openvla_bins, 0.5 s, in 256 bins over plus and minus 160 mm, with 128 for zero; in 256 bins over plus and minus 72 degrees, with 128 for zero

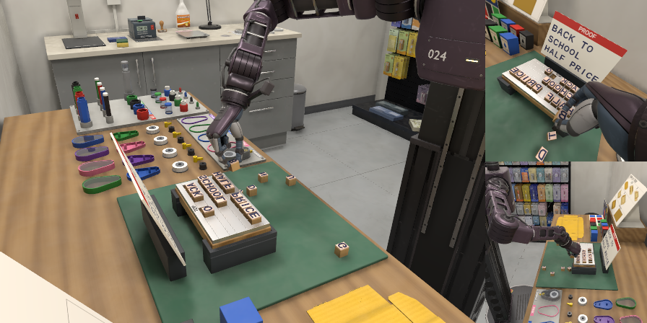R -22 -3 819, 26 93 27, -82 36 -44, 7, tips 13 25 104, 13 53 105, 5 38 53, -8 35 48, -18 35 43. Base. Camera 491, 0 -89 -46

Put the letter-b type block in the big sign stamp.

65 136 110 124 143 121 0 128 128 128 128 128 128 128 128 128 128 128 128 128 128 128 128 128 128
